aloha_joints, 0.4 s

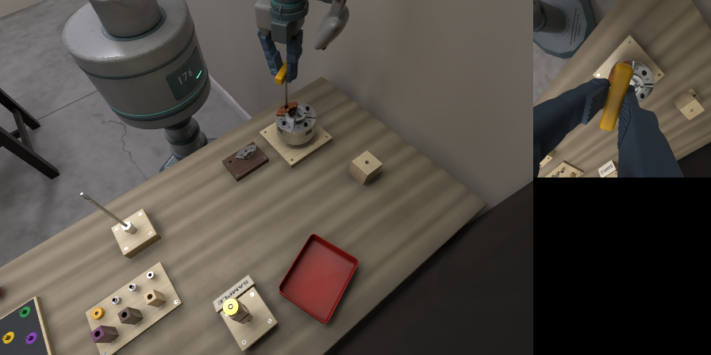R joints 1 25 118 -2 35 87, 499 -16 197, 1 -2 -100, 100 4 1, 16. Torso joints 249. Base. Camera 721 -476 621, -29 42 -86, 88 47 -7
[0.025, 0.443, 2.066, -0.029, 0.619, 1.524, 0.18, 0.249, 0.000, 0.000, 0.000]

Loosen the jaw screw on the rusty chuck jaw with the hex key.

[0.024, 0.437, 2.077, 0.010, 0.613, 0.601, 0.00, 0.249, 0.000, 0.000, 0.000]
